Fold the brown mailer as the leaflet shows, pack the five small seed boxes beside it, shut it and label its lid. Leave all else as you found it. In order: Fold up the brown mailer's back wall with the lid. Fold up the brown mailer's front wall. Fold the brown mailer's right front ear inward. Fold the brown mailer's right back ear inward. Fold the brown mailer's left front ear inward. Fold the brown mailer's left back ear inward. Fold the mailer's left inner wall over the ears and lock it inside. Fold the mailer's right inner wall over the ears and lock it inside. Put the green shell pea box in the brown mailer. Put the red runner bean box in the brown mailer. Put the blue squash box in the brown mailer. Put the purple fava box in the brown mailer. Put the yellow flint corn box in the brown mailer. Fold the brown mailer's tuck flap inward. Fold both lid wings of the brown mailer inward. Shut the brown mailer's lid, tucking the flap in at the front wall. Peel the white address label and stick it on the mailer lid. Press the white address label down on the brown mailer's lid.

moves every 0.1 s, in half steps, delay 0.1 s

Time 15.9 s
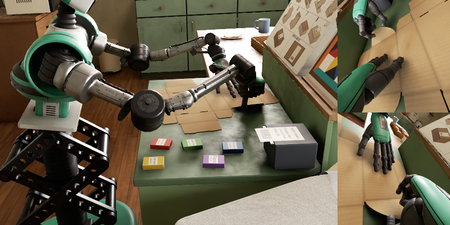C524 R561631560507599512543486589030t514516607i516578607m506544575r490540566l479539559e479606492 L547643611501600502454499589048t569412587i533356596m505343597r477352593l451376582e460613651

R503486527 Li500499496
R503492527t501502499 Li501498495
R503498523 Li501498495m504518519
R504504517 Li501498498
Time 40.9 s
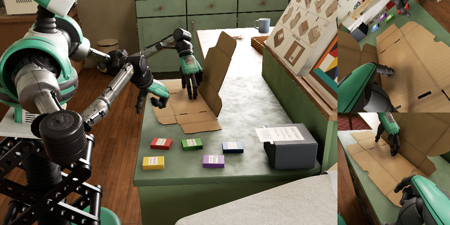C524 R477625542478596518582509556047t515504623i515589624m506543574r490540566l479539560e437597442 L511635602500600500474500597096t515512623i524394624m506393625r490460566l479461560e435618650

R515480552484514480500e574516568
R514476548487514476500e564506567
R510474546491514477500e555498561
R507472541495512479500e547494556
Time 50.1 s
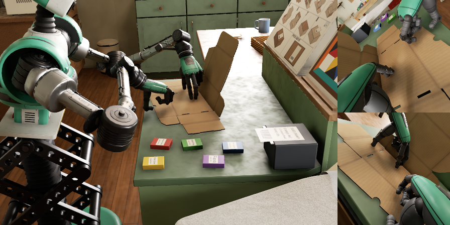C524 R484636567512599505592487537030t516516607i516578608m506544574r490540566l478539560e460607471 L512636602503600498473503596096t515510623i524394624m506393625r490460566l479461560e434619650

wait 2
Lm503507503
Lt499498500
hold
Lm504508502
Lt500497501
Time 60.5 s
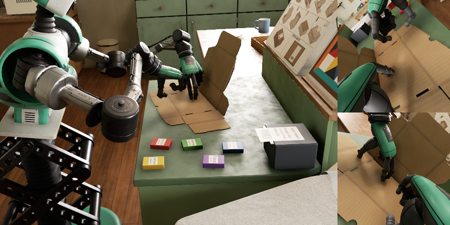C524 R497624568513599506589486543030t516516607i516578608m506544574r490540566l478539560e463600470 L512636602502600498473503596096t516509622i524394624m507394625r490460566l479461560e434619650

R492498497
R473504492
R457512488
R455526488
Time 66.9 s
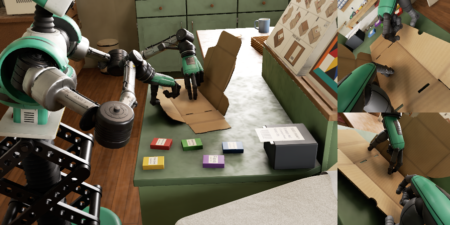C524 R491629566512599506588486545032t516514608i516578608m506544574r490540566l478539560e460603467 L513636602504600498485502599096t515513623i524394624m506393625r490460566l479461560e437617648

R537488509 Lt501498500
R535494509 Lt501499501
R531502506t499502498 Lt499500501m506500501
R528506506t500499499 Lt499500501m505501501
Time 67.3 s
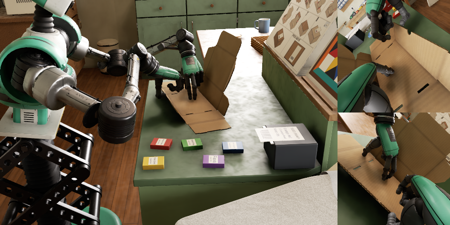C524 R495624567513599506588486544025t515521605i516578608m506544574r490540566l478539560e462601469 L512636602504600498485503599096t516511623i524394624m507392625r490460566l479461560e437617648

R522508505t500497500
R518510502t501496501 Lt498501500
R514512502t501495501 Lm504502502
R512514502t501495501 Lt498502499
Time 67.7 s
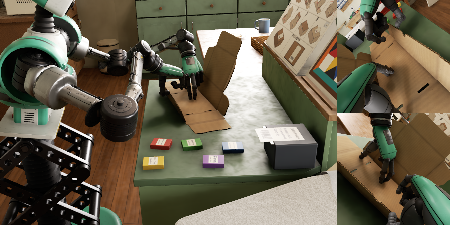C524 R498623568513599506588486544026t515520605i516578608m506544574r490540566l478539560e463600470 L513636601503600498485502599096t516511623i524394624m507392625r490460566l479461560e437617648

Rt501495501 L498534500
Lm504502502
hold
Lm504503503
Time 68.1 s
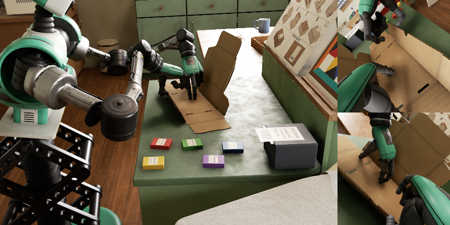C524 R498622568512599506588486544032t516515607i516578608m506544574r490540566l478539560e463600471 L512636601503600498485502599096t515512623i524394624m507392625r490460566l479461560e437617648

hold
R510514501
R502506498t500501499 Lm504504502
R492498497e499492492 Lm503504502
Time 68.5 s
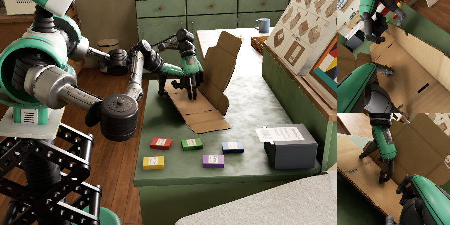C524 R498623567512599506589487544032t516514607i516578608m506544574r490540566l478539560e463600471 L512636601503600498485503599096t515513623i524394624m507392625r490460566l479461560e437617648

R477498493t500501499
R461506487
R457522486 Lm502505503
R463532489 Lm502505503
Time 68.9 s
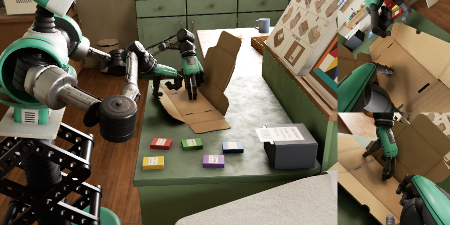C524 R492623566513599506588485544030t516516607i516578608m506544574r490540566l478539560e462599468 L513636601503600498486503599096t515513623i524394624m507392625r490460566l479461560e437617648

R471540492
R479544493 Lt499499500m502505503
R490550497
R498548500 Lm501506503
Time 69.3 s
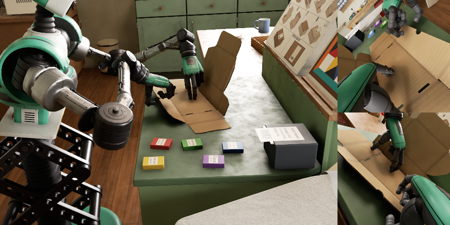C524 R485631564513599507588485544030t516516607i516578608m506544574r490540566l478539560e459603465 L513636601503600498486503599096t515513623i524394624m507392625r490460566l479461560e437617648

R504532501 Lt499500500
R504514501 Lt499501499
Lt499502499
Lt499503498m501506503
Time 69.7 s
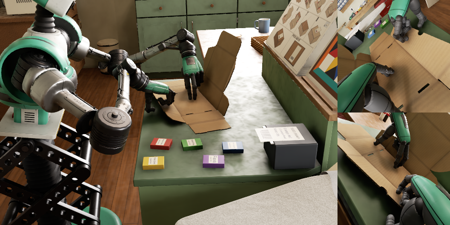C524 R485636564513599507588485544030t516516607i516578607m506544574r490540566l478539560e457606465 L513636601503600498486503599096t515513622i524394624m507393625r490460566l479461560e437617648

hold
Lt500500501m501507503
R504504499 Lt501497502
hold
Lt501497501
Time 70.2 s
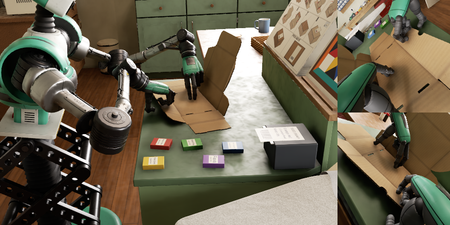C524 R485636564513599507588485544030t516516607i516578607m506544574r490540566l478539560e457606465 L513636601503600497486503599096t514515622i524394624m506393625r490460566l479461560e437617648

R504504501
Lt501497501
Lt501497501m501508503
Lt501497501
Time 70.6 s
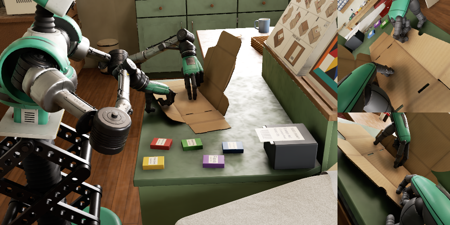C524 R485636564513599506588485544030t516516607i516578607m506544574r490540566l478539560e457606465 L513636601503600497486503599096t515514622i524394624m506393625r490460566l479461560e437617648

R514508502 Lt501497501
R526514505e504496502
R531510506 Lt501496501
R533502508 Lm501508503
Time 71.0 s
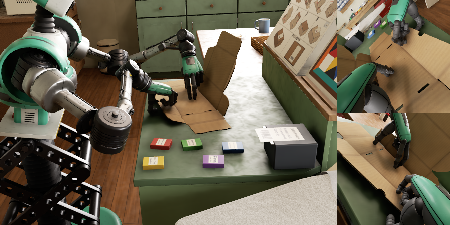C524 R488638565513599506588486544030t516516607i516578607m506544574r490540566l478539560e457606465 L512636601503600498486503599096t515513623i524394624m506393625r490460566l479461560e437617648

R529488508
R524478505 Lm501509503
R522472505
R526474505
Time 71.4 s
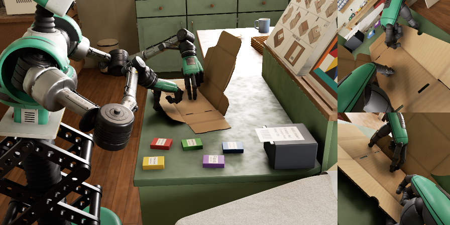C524 R493635566513599506589486544031t516516607i516578608m506544574r490540566l478539560e459604467 L513636601503600498486503599096t515512623i524394624m506393625r490460566l479461560e437617648

R531476508
R539478509t499500500 Lt500497500
R545480510 Lt500496500
R549482510 Lm502509503
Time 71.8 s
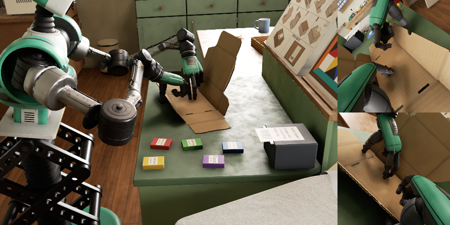C524 R499629567513599506588486544032t516515607i516578608m506544574r490540566l478539560e461602469 L512636601503600498486503599096t515511623i524394624m506393625r490460566l479461560e437617648

R551490511
R553498513t499502499e514490516
R553506513 Lt501498501
R553514513t499503499
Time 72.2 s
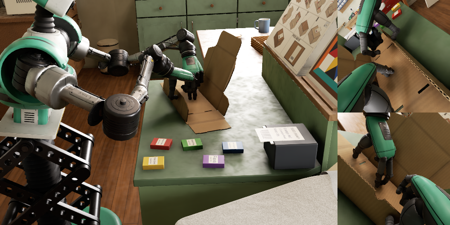C524 R508627570512599506589486544032t516514608i516578608m506544574r490540566l478539560e464600472 L512636601503600498486502599096t515510622i524394624m506393625r490460566l479461560e437617648

R549522510
R543532510t498503499
R531528506
R522526503
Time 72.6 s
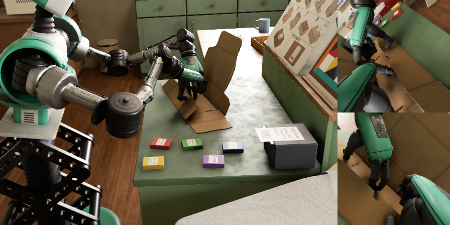C524 R515629572512599506588486545032t516514607i516578608m506544574r490540566l478539560e466601476 L512636601503600498486502599096t516509623i524394624m504394625r490460566l479461560e437617648

R520526503t498504499
Rt498505498
Lm506507503
hold
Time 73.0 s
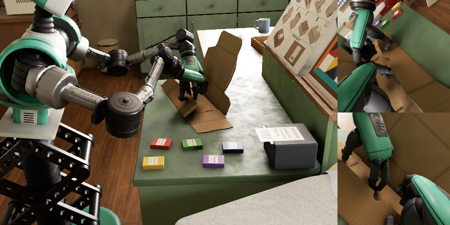C524 R516630572512599506589487545032t516514607i516578608m506544574r490540566l478539560e466601477 L512636601504600498486502599096t516508623i524394624m504395625r490460566l479461560e437617648

Rt498505498 Lm506507503
Rt498506498 Lm507507503
R518522502
Lm508507502
R518522502
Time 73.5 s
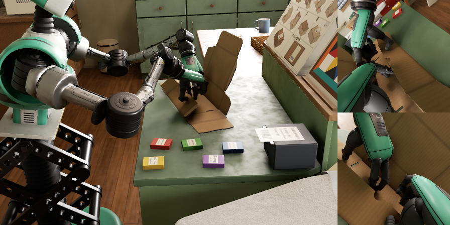C524 R516630572512599506589486544031t515515607i516578608m506544574r490540566l478539560e466601477 L512636601504600498485502599096t516508623i524394624m505394626r490460566l479461560e437618648

hold
Lt499500500
R516522502 Lm507506503
Rt499504499
hold
Lt499499500m506506502
R518524502t500504499
hold
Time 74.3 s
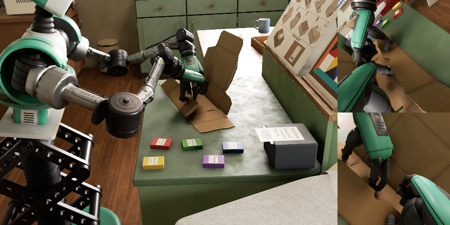C524 R516630572512599506589486545030t515516607i516578608m506544574r490540566l478539560e466601477 L512636601504600498485502599096t516508623i524394624m507394625r490460566l479461560e437618648

hold
Lm506505502
Lt500499500
hold
R518526502
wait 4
R518528502
hold
hold
Lm506505503
hold
hold
R520530503t499504500 Lt500502501m505504502
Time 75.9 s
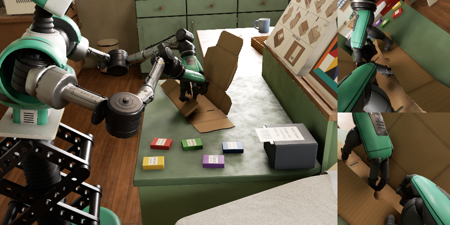C524 R516630572512599506588487545031t516516607i516578608m506544574r490540566l478539560e466601477 L512636601504600498485502599096t515508623i524394624m507394626r490460566l479461560e437618648

Lt500503500
Lt500503500
R518532502 Lt500504499
hold
Rt500505499
R508522499
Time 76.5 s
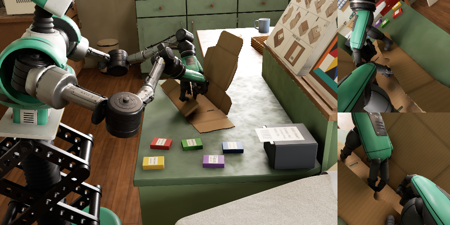C524 R516630572512599506588487545032t516515607i516578608m506544574r490540566l478539560e466601477 L512636601504600498485502599096t515513623i524394624m506394625r490460566l479461560e437618648

R497506496 Lt500499500
R483494494 Lm506504502
R469484492
R457486488e493492479
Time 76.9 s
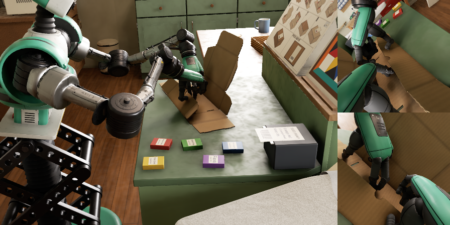C524 R514629571512599506589486544028t516518606i516578608m506544574r490540566l478539560e466601476 L513636601503600498485503599096t516513623i524394624m508393625r490460566l479461560e437618648

R453494486e491494477 Lm503505502
R456504480t500500501e485500472
R459514473t500499501e478504465 Lt499500500m503505502
R474514450500498500500t500497501e467500445 Lt498500500m502505502
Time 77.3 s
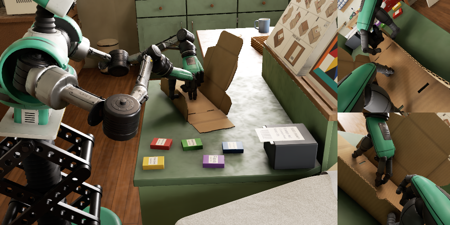C524 R505627568513599507589485544027t515519606i516578608m506544574r490540566l478539560e463600471 L513636601503600498485503599096t516512623i524394624m508393625r490460566l479461560e437617648

R492514424502500498500e453492425 Lm502505503
R506512410502500498500t500498500 Lm502505503
R508512408502500498500 Lm502505503
R506508434500500498500 Lt498499500
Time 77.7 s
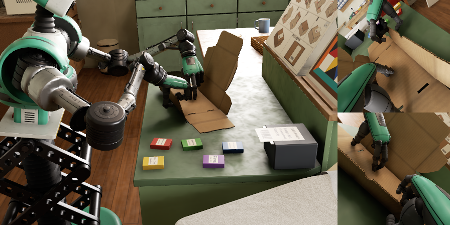C524 R502629554515599508588483544030t515517607i516578608m506544574r490540566l478539560e454599457 L513636601503600498485502599096t516513623i524394624m507393625r490460566l479461560e437617648

R504506470t500499500
hold
Lt499499499
Lt499500499m502505503
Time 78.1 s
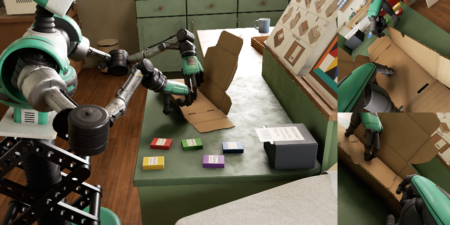C524 R502630546516598508588482544031t516516607i516578608m506544574r490540566l478539560e448597449 L513636601503600498486503599096t515512623i524394624m507393625r490460566l479461560e437617648

R513502494500496500500 Lt499502498
R526502485500494500500 Lt499504498
R540500485500494500500 Lt500501501m502505504
R549498492 Lt501498502
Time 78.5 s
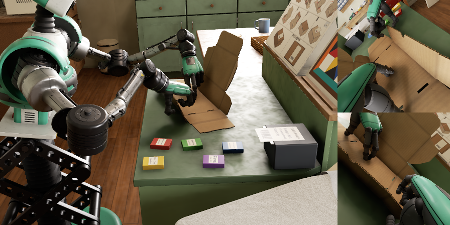C524 R504630544516598508587482546031t516515607i516578608m506544574r490540566l478539560e447596449 L513636601503600498486503599096t514514621i524394624m507393625r490460566l479461560e437617648

R554496505
R555494515 Lm501505503
R552494523 Lt501499501
R547494528
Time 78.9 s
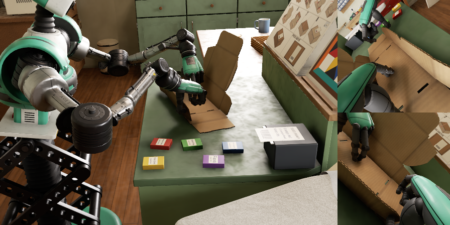C524 R514629545515598508586483548031t516515607i516578608m506544574r490540566l478539560e451597452 L513636601503600497486503599096t514513622i524394624m507394626r490460566l479461560e437617648

R542492536e534498537 Lm501505502
R537494541
R528496546t501501499
R518498551t501502499 Lt501498500
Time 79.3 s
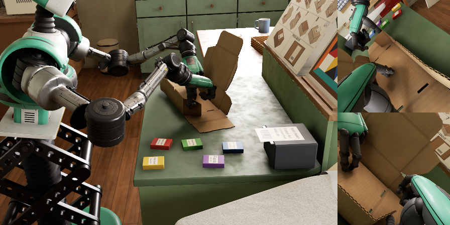C524 R522627552515598508586483548032t515515608i516578608m506544574r490540566l478539560e457597460 L513636601503600497486503599096t515513623i524394624m506394625r490460566l479461560e437617648

R501500553 Lt501498501
R487504551
R474506545 Lt502498501
R465508538t501500500 Lm502504503
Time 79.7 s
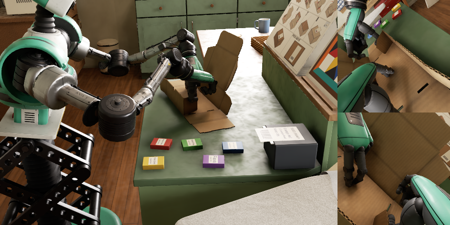C524 R523626562515598508586482548030t515517607i516578608m506544574r490540566l478539560e462598468 L513636601503600497486503599096t515513623i524394624m506394625r490460566l479461560e437617648

R471508524t501499500
R487504510 Lt501497500
R498502504 Lm501505502
R500502502t501499500 Lt503498500
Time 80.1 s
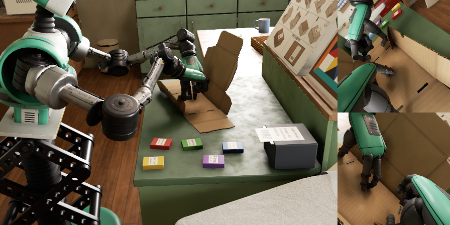C524 R517627568516598508586482548030t515516607i516578608m506544574r490540566l478539560e463600471 L513636601503600498486503599096t515512623i524394624m506393625r490460566l479461560e437617648

R500504500 Lt499498501
R500504500 Lt501499501
R500504500t501499500 Lt499498501
R500504502 Lt501499500
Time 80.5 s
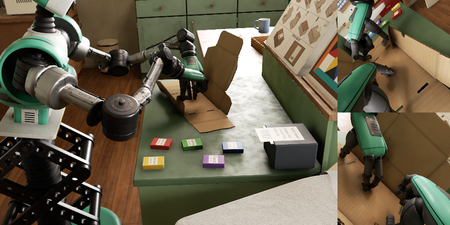C524 R516627568516598508586482548030t516516607i516578608m506544574r490540566l478539560e463600471 L513636601503600498486503599096t515512623i524394624m506393625r490460566l479461560e437617648

R500502502t501499500 Lt502499500
R500502502 Lm502505503
R500502500
R500504500
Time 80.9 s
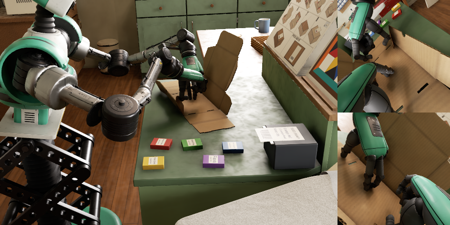C524 R515627568516598508586482548031t516515607i516578608m506544574r490540566l478539560e463600471 L513636601503600498486503599096t516512623i524394624m506393625r490460566l479461560e437617648

R500504502 Lt500499500
R500504502t500499500
R510500497
R525498491 Lt502499500
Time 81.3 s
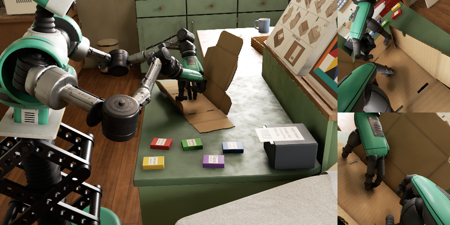C524 R515628568516598508586482548031t517515607i516578608m506544574r490540566l478539560e463600471 L513636601503600498486503599096t516512622i524394624m506393625r490460566l479461560e437617648

R534498484e501488492 Lm502505504
R535498478
R534498474t499500500 Lt502498500
R530500470 Lm501505503
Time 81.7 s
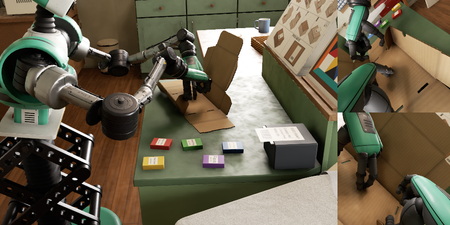C524 R520627565515598508586482548031t516515607i516578608m506544574r490540566l478539560e463599470 L513636601503600497486503599096t517511622i524394624m507393626r490460566l479461560e437617648

R522502467t500501500 Lt501498500
R519502464
R518500456504500501500 Lm501505502
R524500443506500501500
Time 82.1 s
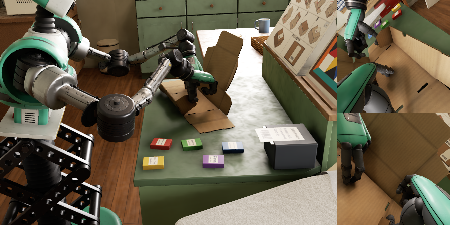C524 R524626559516598508586482548031t516516607i516578608m506544574r490540566l478539560e461598466 L513636601503600497486503599096t518510622i524394624m506393626r490460566l479461560e437617648

R529504445516502500500
R534510458528506502500
R532514470536506503500 Lt500498500
R532516474538506501500
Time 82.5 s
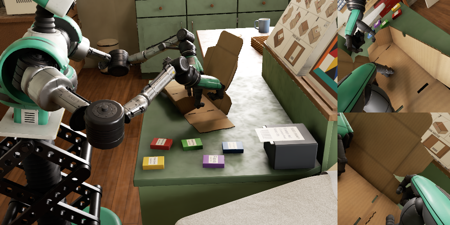C524 R529627549516597519587477544031t516516607i516578608m506544574r490540566l478539560e455598457 L513636601503600498486503599096t518510622i524394624m506394625r490460566l479461560e437617648

R531518476538506499500 Lt499498500
R531518478538506499500e475510479
R533518478538506501500
R535520480538506501500
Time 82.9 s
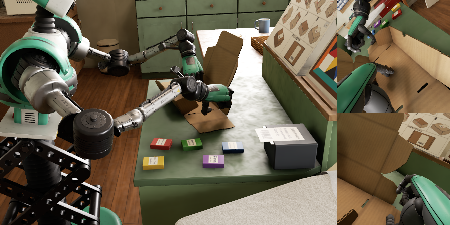C524 R535629545517588544588467533030t516516607i516578608m506544574r490540566l478539560e449601452 L512636601503600498486503599096t518509622i524394624m506393625r490460566l479461560e437617648

R544524490534506500500 Lt499499500
R556526501526504499500 Lm502505502
R548520506516504500500 Lt498499500
R526510503
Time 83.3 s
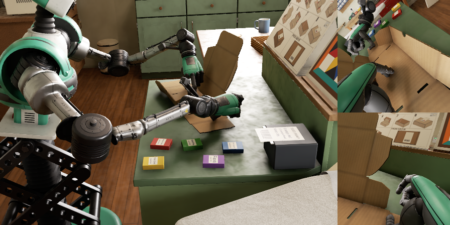C524 R543633544518575564589460521030t516516607i516578608m506544574r490540566l478539560e449605453 L512636601503600498486503599096t518509622i524394624m506394625r490460566l479461560e437617648

hold
hold
Rt499500500 Lt498499501m502505503
Lt497499501
